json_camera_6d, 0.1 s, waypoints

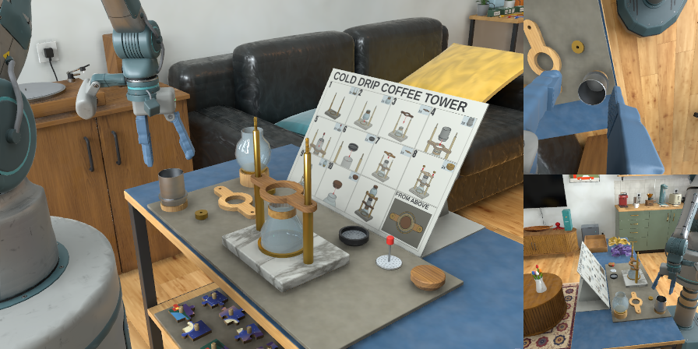R -231 -33 1148, 4 92 38, -100 7 -7, 70. Base. Camera 542, -4 -92 -39
{"arm": {"position": [-0.231, -0.033, 1.148], "rotation": [0.090, 0.377, -0.922, -0.995, 0.073, -0.067], "gripper": 0.070}, "base": [0.000, 0.000, 0.000]}

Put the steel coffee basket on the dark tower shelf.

{"arm": {"position": [-0.234, -0.030, 1.174], "rotation": [0.082, 0.385, -0.919, -0.996, 0.060, -0.064], "gripper": 0.070}, "base": [0.000, 0.001, 0.000]}
